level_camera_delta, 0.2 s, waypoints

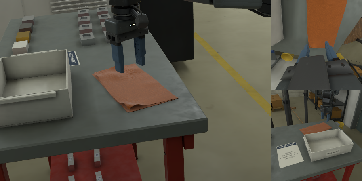R -45 385 987, -1 100 1, 80 0 60, 55. Camera 1345, -3 42 91, 100 8 0

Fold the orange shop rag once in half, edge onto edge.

R498487518499539501500
